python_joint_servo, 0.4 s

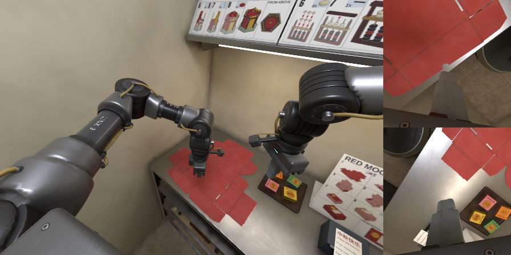R joints 118 10 -109 106 -69 23 63, 478 -70 1219, 0 0 -100, 84 54 0, 0. L joints 93 23 -111 102 -70 -2 99, 500 174 1034, 0 0 -100, -94 -35 0, 0. Torso joints 906. Base. Head 25 38. Camera 128 37 1615, 71 33 -62, 43 -90 0
right.servo_j([2.066, 0.169, -1.899, 1.845, -1.208, 0.404, 1.099])
right.gripper.move(0.000)
left.servo_j([1.619, 0.406, -1.930, 1.788, -1.228, -0.030, 1.722])
left.gripper.move(0.000)
torso.move(0.906)
base.move(0.000, 0.000, 0.000)
head.move(0.440, 0.668)

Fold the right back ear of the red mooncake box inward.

right.servo_j([1.941, 0.244, -1.968, 1.877, -1.177, 0.253, 1.361])
left.servo_j([1.617, 0.406, -1.931, 1.787, -1.227, -0.032, 1.721])
torso.move(0.907)
